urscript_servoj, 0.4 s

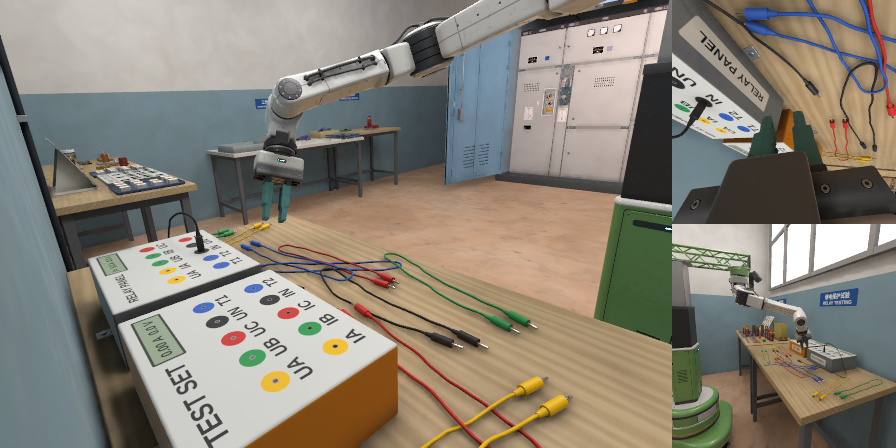R joints 93 78 -102 84 108 -59 83, 726 -411 138, 37 37 -85, -92 25 -29, 22. Torso joints 575. Base. Camera 999 238 335, -52 -80 -31, -83 56 -6
servoj([1.6300, 1.3608, -1.7845, 1.4619, 1.8837, -1.0369, 1.4426])
rq_move(195)
set_torso([0.575])
set_base([0.000, 0.000, 0.0000])

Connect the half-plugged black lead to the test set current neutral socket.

servoj([1.6771, 1.2242, -1.7194, 1.2542, 2.1170, -1.1405, 1.4742])
